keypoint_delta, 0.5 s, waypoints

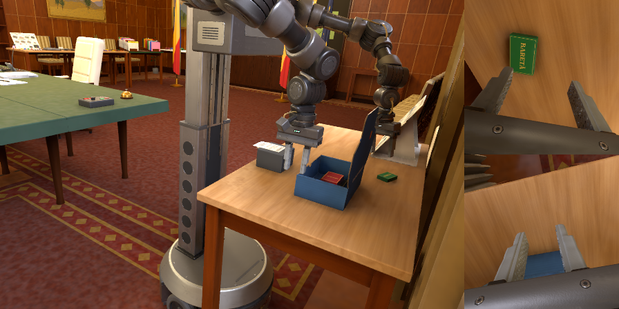R 195 317 795, 0 100 0, -85 0 53, 35. L 606 369 1144, 13 99 -4, -48 10 87, 69. Base. Camera 469, 2 35 94, 100 -7 0

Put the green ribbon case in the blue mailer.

R501500499499500501499500501 L541541462464494505476510511 B500500500
